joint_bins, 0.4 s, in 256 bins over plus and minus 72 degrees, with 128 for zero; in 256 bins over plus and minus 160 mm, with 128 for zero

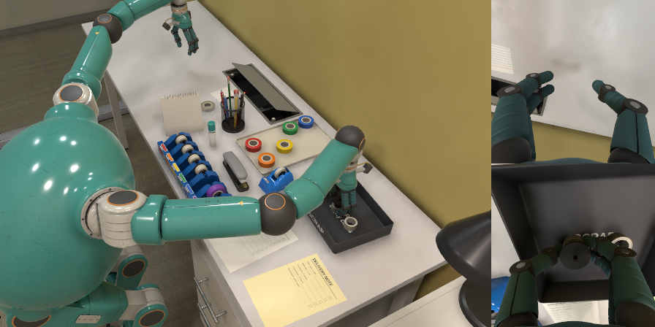R joints 115 58 -68 59 -92 95 -58, 674 -279 22, 0 -2 -100, -9 -100 2, 26, tips 0 -21 144, 12 21 146, -12 22 146. L joints 128 89 -90 47 -78 95 93, 576 593 122, 6 1 -100, -29 96 -1, 59, tips 0 38 145, 12 -37 147, -12 -37 147. Torso joints 274. Base. Camera 35 -934 985, 34 65 -68, 88 -47 0

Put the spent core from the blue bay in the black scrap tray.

128 128 128 128 128 128 128 65 128 102 139 128 151 137 128 152 137 128 128 128 128 128 128 128 119 128 128 128 128 128 128 128 128 128 128 128 128 128
